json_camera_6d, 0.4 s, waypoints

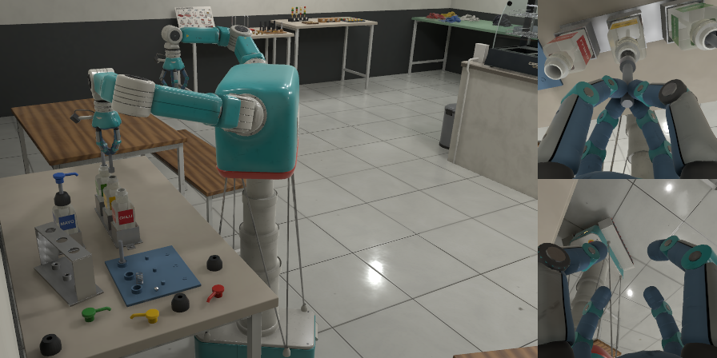R -390 -380 2220, -2 92 39, 96 -10 27, 49, tips 0 -31 123, 31 0 123, 0 31 123, -31 0 123. L -485 -88 1631, -2 92 39, -88 -20 43, 6, tips 0 9 122, 9 0 123, 0 -10 123, -10 0 123. Base. Camera 825, 2 -92 -39
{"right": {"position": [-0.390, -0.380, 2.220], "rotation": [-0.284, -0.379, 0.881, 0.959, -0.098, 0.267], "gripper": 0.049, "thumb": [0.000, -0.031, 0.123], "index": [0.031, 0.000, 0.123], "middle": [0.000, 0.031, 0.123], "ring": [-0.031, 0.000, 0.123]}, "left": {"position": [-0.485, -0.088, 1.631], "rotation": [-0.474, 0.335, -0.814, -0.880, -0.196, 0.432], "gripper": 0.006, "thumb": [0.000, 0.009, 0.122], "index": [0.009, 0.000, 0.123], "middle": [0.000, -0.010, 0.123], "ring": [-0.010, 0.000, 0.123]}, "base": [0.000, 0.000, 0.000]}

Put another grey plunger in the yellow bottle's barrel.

{"right": {"position": [-0.390, -0.380, 2.220], "rotation": [-0.284, -0.379, 0.881, 0.959, -0.097, 0.267], "gripper": 0.049, "thumb": [0.000, -0.031, 0.123], "index": [0.031, 0.000, 0.123], "middle": [0.000, 0.031, 0.123], "ring": [-0.031, 0.000, 0.123]}, "left": {"position": [-0.488, -0.063, 1.643], "rotation": [-0.475, 0.340, -0.812, -0.880, -0.184, 0.437], "gripper": 0.000, "thumb": [0.000, 0.000, 0.118], "index": [-0.006, 0.000, 0.114], "middle": [0.000, 0.005, 0.115], "ring": [0.005, 0.000, 0.115]}, "base": [0.000, 0.000, 0.000]}
